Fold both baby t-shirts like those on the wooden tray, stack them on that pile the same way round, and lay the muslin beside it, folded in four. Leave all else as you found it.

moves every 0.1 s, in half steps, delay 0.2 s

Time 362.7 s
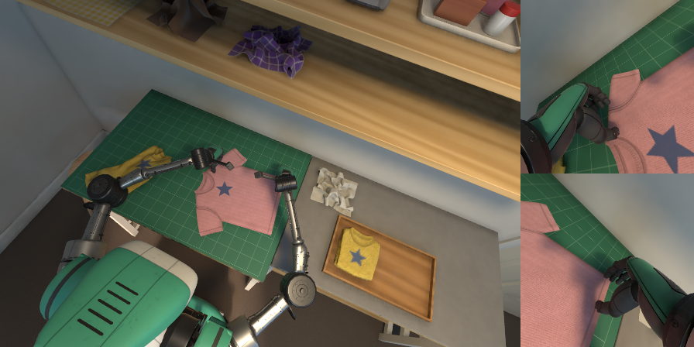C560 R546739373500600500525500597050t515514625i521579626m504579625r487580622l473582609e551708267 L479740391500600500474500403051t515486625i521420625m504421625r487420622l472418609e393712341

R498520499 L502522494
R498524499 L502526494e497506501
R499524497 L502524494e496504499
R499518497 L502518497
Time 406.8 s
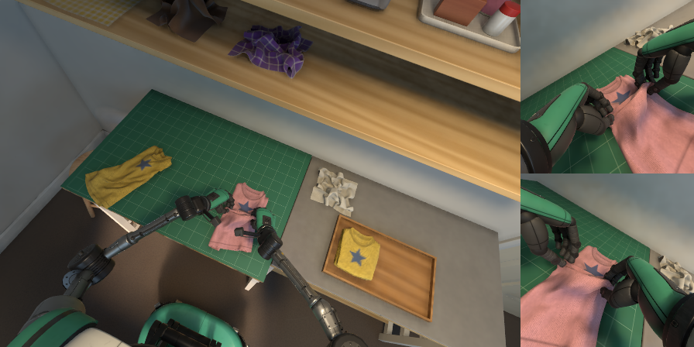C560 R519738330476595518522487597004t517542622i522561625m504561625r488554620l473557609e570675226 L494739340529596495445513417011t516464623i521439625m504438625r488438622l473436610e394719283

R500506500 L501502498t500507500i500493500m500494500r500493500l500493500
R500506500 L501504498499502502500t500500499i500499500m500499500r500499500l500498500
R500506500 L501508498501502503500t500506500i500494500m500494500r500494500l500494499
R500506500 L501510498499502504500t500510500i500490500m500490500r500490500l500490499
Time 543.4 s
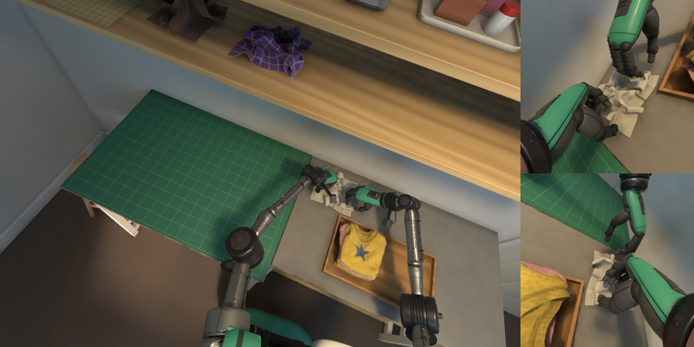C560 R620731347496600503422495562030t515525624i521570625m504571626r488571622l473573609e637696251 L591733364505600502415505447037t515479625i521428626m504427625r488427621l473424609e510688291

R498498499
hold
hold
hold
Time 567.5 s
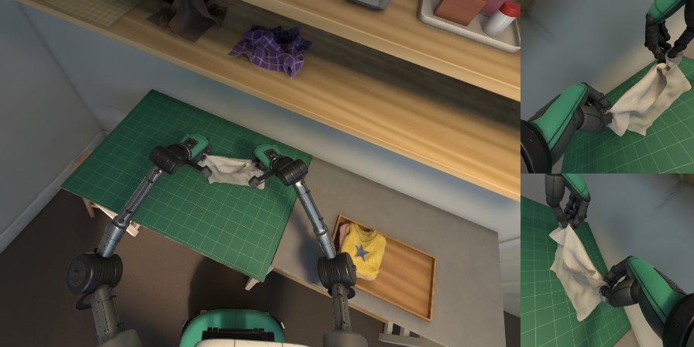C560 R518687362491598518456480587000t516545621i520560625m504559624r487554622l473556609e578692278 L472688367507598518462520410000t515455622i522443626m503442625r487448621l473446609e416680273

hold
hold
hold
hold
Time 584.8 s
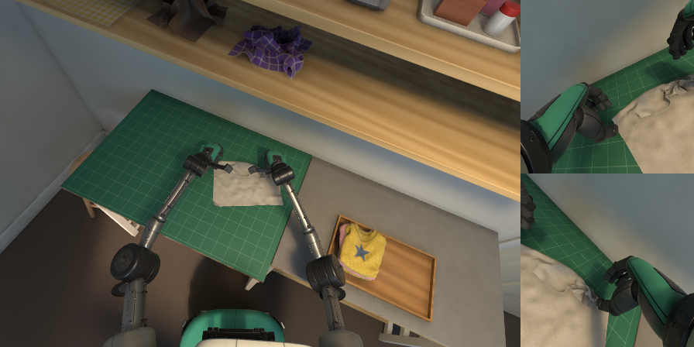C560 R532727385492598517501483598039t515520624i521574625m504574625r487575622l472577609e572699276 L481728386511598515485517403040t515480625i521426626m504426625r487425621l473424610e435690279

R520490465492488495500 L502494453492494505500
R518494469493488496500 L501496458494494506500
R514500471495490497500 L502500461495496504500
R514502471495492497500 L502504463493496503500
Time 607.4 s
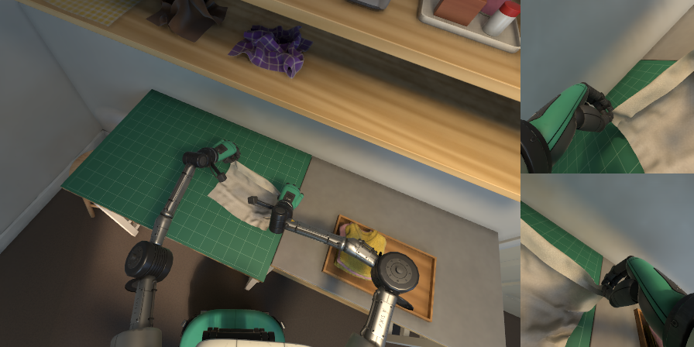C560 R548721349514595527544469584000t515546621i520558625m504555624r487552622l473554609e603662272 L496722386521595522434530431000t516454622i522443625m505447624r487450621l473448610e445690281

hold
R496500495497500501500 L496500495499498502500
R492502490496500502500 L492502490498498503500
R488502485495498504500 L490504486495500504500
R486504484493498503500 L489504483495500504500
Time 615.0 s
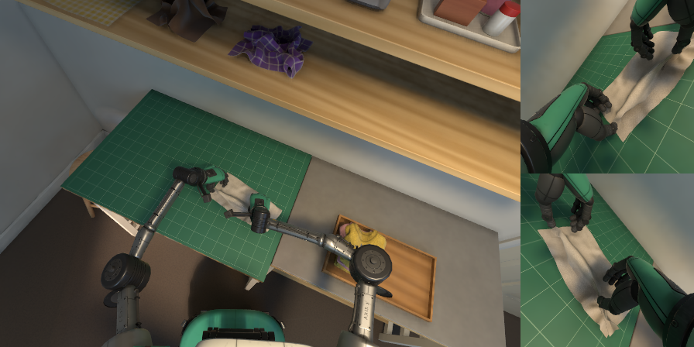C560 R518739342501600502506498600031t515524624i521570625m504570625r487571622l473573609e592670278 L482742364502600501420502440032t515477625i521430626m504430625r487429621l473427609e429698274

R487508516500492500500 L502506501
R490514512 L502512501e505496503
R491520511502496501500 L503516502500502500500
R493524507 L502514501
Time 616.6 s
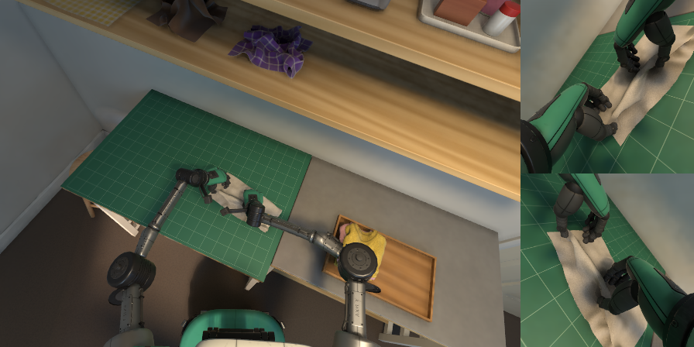C560 R513746348500600502497498600031t515524624i521570625m504570625r487571622l473573609e585674280 L484748365502600501418502442032t515477625i521430626m504430625r487429621l473427609e432698275

R500506500
R500508500 L501504498
Rt501500500 L500506500
R501508498 L500506500
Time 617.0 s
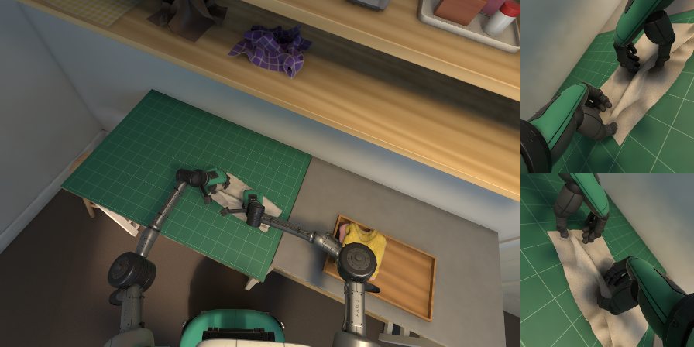C560 R513747348500600502497498600032t514523624i521570625m504570625r487571622l473573609e585675280 L483749365502600501418502442032t515477625i521430626m504430625r487429621l473427609e432698275

L502506501
hold
L499506502
hold
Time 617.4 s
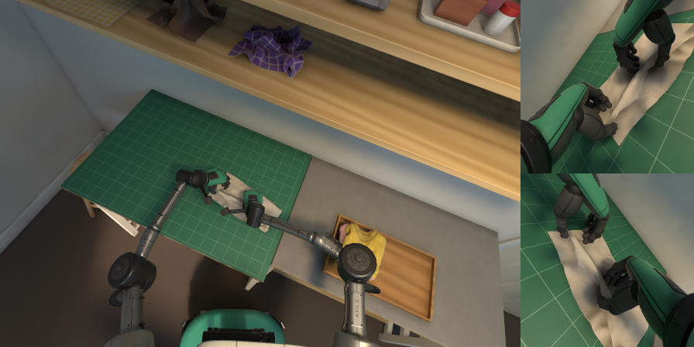C560 R513747348500600502497498600031t514524624i521570625m504570625r487571622l473573609e585675280 L484749365502600501418502442032t515477624i521430626m504430625r487429621l473427609e433699275

Rt502499501
hold
R500508500498500499500 L500508500499500502500
R500510500497500501500 L502508501
L502508501499500502500
hold
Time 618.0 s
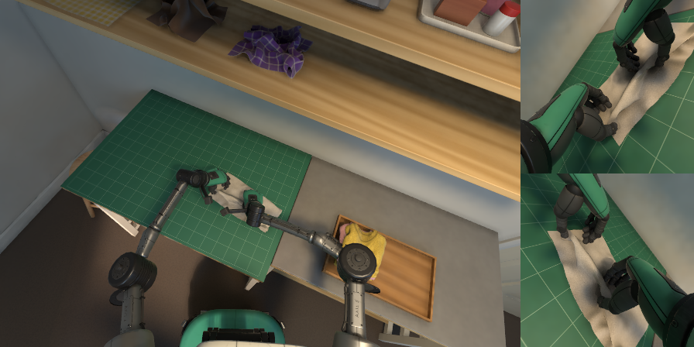C560 R513747348500600501497499600031t515524624i521570625m504570625r487571622l473573609e585675280 L484749365501600501418501442032t515477624i521430626m504430625r487429621l473427609e433699275

Rt503498500
Rt503496500i500503500m500503500r500502500l499502500 Lt500502500i500498500m500498500r500498500l500498500
Rt503495500 L497510501
R501508496t502494500i500503500r500503500l500503500 L496508499t500503500i500497500m500497500r500498500l500498500
R500508493t502492501i500503501m500503501r500503500l500503500 L495508497t500504500i500497500m500497500r500498500l500498500
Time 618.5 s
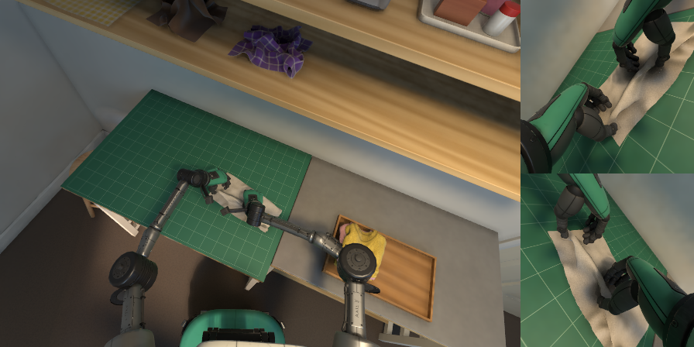C560 R513747348500600501497499600033t515523624i521571625m504572625r487572622l473574609e585675280 L484749365500600500418501442034t515478624i521429626m504429625r487428621l473426609e433698275

R500510493t501491501i500503500m500503500r500503500l500503500 L493508496t500505500r500498500l500498500
R500510493t501489501i500505500m500505500r500504500l500504500 L493508496t500509500i500497500m500497500r500497500l500497500
R501510491i500504500r500502500l500502500 L492508497
R501510491t500486500i500505500m500506500r500505500l500505500 L492508497t500511501i500496500m500496500r500496500l500496500
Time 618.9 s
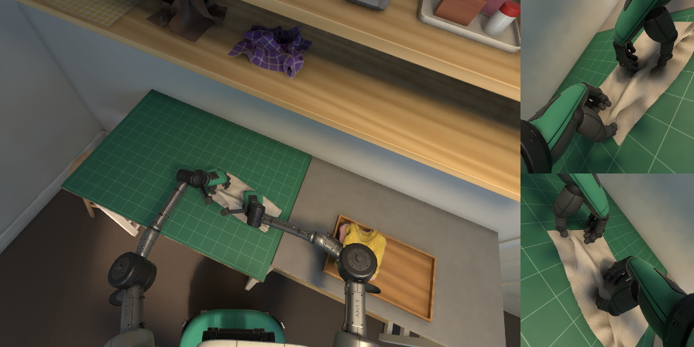C560 R513747347500600501497499600039t516520624i521575625m504575625r487576622l472578609e585675280 L483749364501600501418501442037t515478624i521426626m504426625r487425621l473424609e433699275

R501510491i500502500m500502500r500502500l500502500 L492510497t500510501i500497500m500498500
R499510490t499485500i500504500m500504500r500505500l500505500 L492510497t500513501i500496500m500496500r500496500l500496500
R501510491t498488500i500502500r500503500l500503500 L491510496i500498500m500498500r500498500l500498500
R501510491t498487499i500504500m500506500r500505500l500504500 L491510496t499514500i500496500m500496500r500496500l500496500
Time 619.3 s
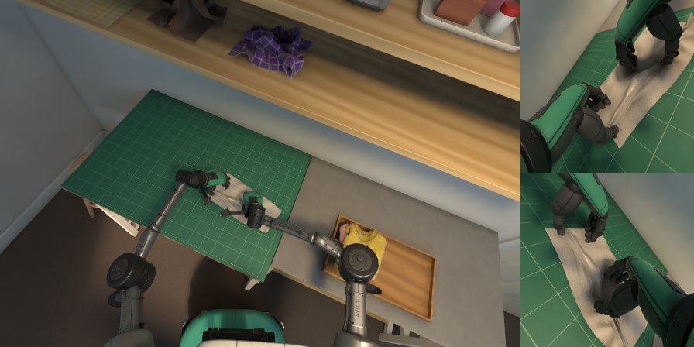C560 R513747346499600501497499600052t517513624i521580625m504580625r487580622l473582610e586675279 L483749364501600501418501442046t515483624i521422626m504422625r487422621l473419609e432699274

Rt497489499 L491510496t499513500
Rm501504501 Lt498512499
R502510497t497495500i500499500m500501501r500499500l500499500 Lt497510499
Rt499510501i500495500m500498501r500493500l500494500 Lt496507499
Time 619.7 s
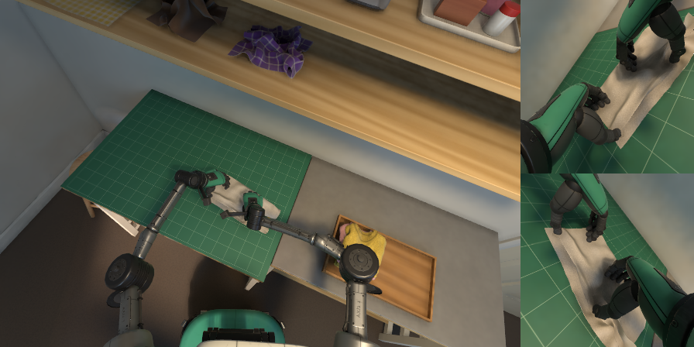C560 R513747345499600501497499600064t517504624i521583625m504584625r487585622l472586609e586675279 L482749363501600500418501442058t517490624i521418626m504418625r487418621l473415609e431699274

R501510498498500499500t501524500i500490500m500495500 Lt498495501i500503500m500501500r500504500l500505500
Rt502531497i500486498m500492499 Lt500483500i500508500m500504500r500506500l500506500
Rm500492499r500497500l500497500 Lt501473497i499513498m500506499
Rt501514498i500491499m500491500r500493500l500492500 Lt501472496i499512498m500507499r500504500l500503500
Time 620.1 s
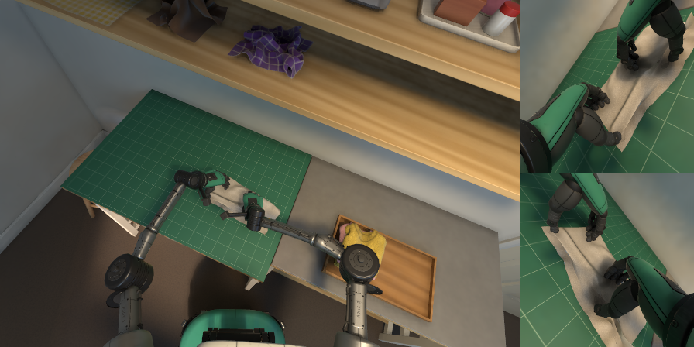C560 R513747344500600501497499600052t515512625i521577625m504582625r487579622l473581610e586675279 L482749363500600500418500442060t516494624i521419626m504418625r487419622l473418609e431699274

Rt500502500m500492500r500490500l500490500 Lt500483497i500508498m500508499r500507500l500507500
Rt499497501r500490500l500491500 Lt500495500i500505500m500507500r500509500l500509500
Rt499495501m500495500r500493500l500493500 Lt499503502i500502501m500506501r500509500l500509500
Rt499495501i500499501m500497501r500495500l500495500 Lt499505502r500506500l500506500
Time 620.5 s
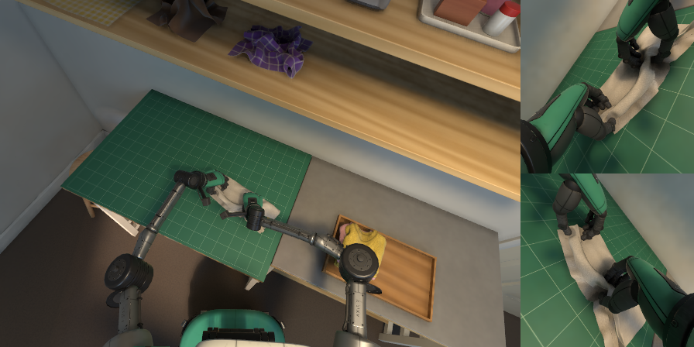C560 R513747345500600501497499600024t516531622i521567624m504572624r487570622l473572610e586675279 L482750363501600501418501442023t516467621i521432624m504426624r487427622l473425609e430699274

Rt499495501 Lt499505502m500504501r500505500l500505500
Rl500498500 Lt500505501i500501500m500504500r500504500l500504500
Rm500497500r500498500l500498500 L496508499r500504500l500504500
Lt500504501m500503500
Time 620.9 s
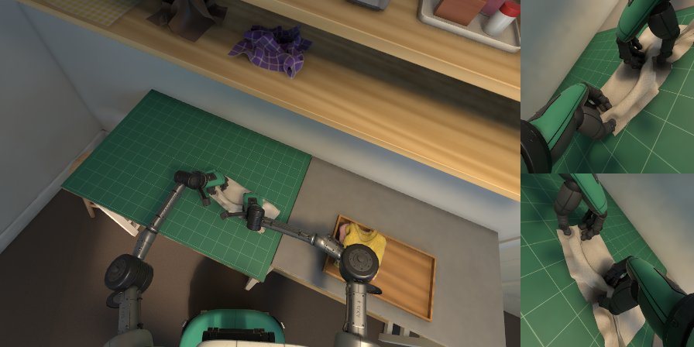C560 R513747345500600502497498600028t515526623i521566625m504570625r487564622l473566610e586675279 L482749363501600501418501443023t515470623i521434625m504430625r487435622l473433609e430699274

hold
Rt500498500 Lt500504501
Li500500501r500501500l500501500
Rt500498501
hold
Lm500503500r500501500l500501500
Rr500499500l500499500
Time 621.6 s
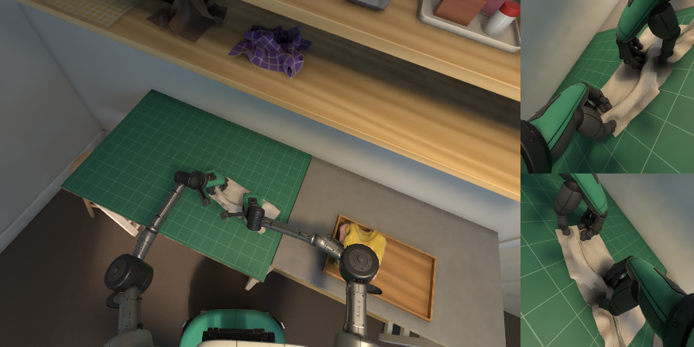C560 R513747345500600502497498600029t515524624i521566625m504570625r487562622l473564610e586675279 L482749363501600501418501443024t515472623i520435625m504432625r487439622l473437609e430699274

Rt500499500 Li500501500
Ri500499500
Rm500499500 Lt500502501
Lr500501500l500501500
hold
Lm500502500
Ri500500501r500501500l500501500 Lr500499500l500499500
Rt500498500i500503500m500502500r500506500l500506500 Lt500504501i501497500m500499500r500494500l499494500
Rt500497500i500506500m500504500r500510500l500509500 Lt500505501i501495500m500496500r500490500l500491500
Ri500507500m500505500r500510500l500509500 Lt500506501i500494500r500490500l500491500
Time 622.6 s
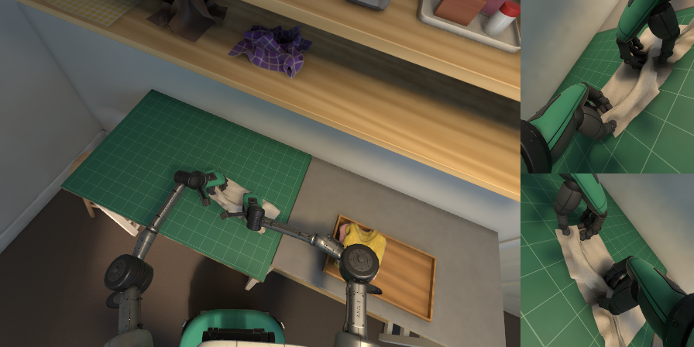C560 R513747345500600501497499600028t515524624i521566625m504568625r487562622l473564610e586675279 L482749363501600501418501443022t515472624i521435626m504434626r487440622l473438609e430699274

R503508499t500496501i500507501l500507500 Lt500507501m500496500l500493500
Ri500506501m500504501 Lt499508501m500497500l500496500
Rt500496501i500506501 L497508501t499509501
Li500501500l500501500
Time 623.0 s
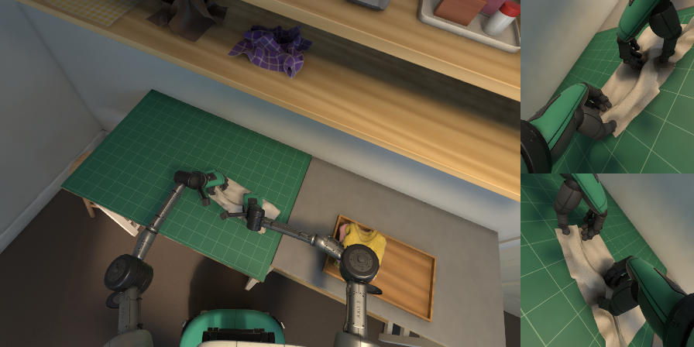C560 R513747345500600501497499600034t515523624i521570625m504572625r487573622l473574610e586675279 L482749363501600501418501442028t515472624i521429626m504430625r487429622l472428609e430699274

Rt500493501i500508500m500505501r500503500l500503500 Lt500512501i500497500m500497500r500496500l500497500
Rt500492501 Lt500512501
Rt500492500i500507500m500505500 Lm500498500
R501510498i500501500 Lm500501500r501500500
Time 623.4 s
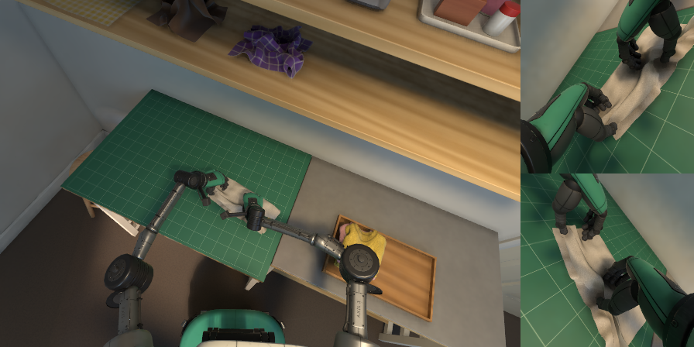C560 R513747345500600501497499600040t515520625i521576625m504575625r487574622l473577610e586675279 L482749363501600501418501442036t515478624i521428626m504427625r487427622l472426609e430699274

Rt500491500m500507500r500504500l500503500 Lt500511500i500497500m500497500r500497500l500496500
Rt500492500 Lr500497500
Rt500493500
Rt500493500i500501500m500504501r500502500l500503500 Lt501507500i500499500
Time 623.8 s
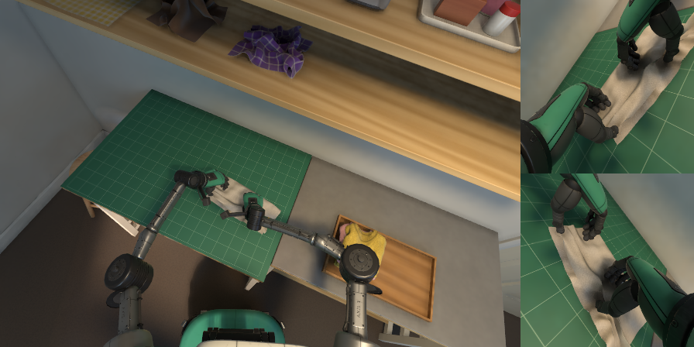C560 R513747345500600501497499600050t515514624i521580625m504580625r487578622l473580610e586675279 L482749363501600501418501442045t515484624i521425626m504425625r488424622l472422609e430699274

Rt500493500i500502500m500505501r500503500l500504500 Lt501508500i500497500m500497500r500497500l500497500
Ri500502500 Lt501506500i500498500m500498500r500498500l500499500
Rt500493499i500506500m500509500r500505500l500504500 Lt501509500i500494500m500495500r500495500l500495500
Ri500506500 Lm500496500r500496500
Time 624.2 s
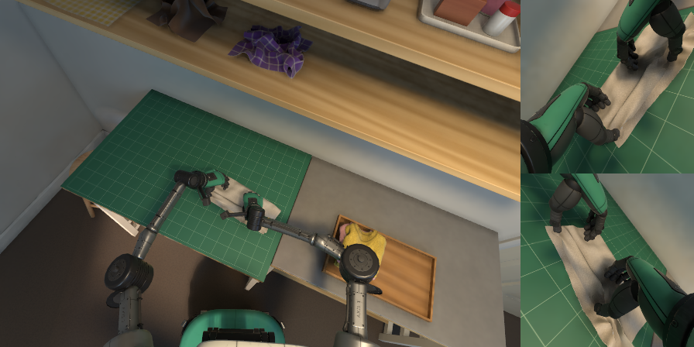C560 R513747345500600501497499600057t515509624i521581625m504582625r487581622l473584610e586675279 L482749363500600501418501442053t515489624i521422626m504422626r487421622l472419609e430699274

Rm500508500
Rt499495500i500506500m500507501r500503500l500501500 Lm500498500r500498500l500499500
Rt500501501m500506501l500502499 Lt500506500i500497500m500497500r500497500l500497500
Ri500506500m500506501r500504500l500503499 Lt500505500i500498500l500498500
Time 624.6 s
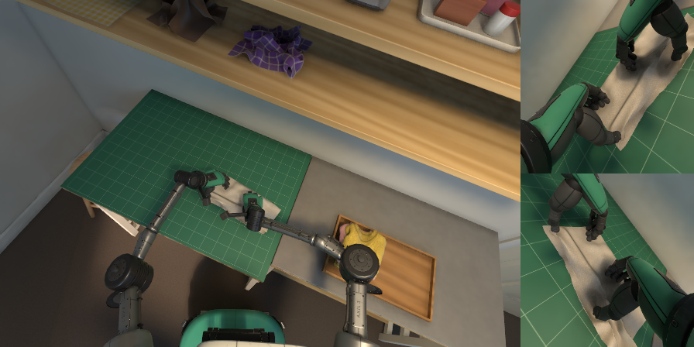C560 R513747344500600501497499600069t515503624i521586625m504588625r487585622l473587610e586675279 L482749363500600500418501442062t515494624i521417626m504418625r487417622l472415609e430699274

Rt500501500m500507500l500503499 Lt500506499i500496500m500496500r500496500l500497500
Rt500501500i500499500m500506501
Rt500502500i500499500m500502500r501499500l499501500
Rt500507500i500497500m500497500r501496500l500497500 Lt500503500
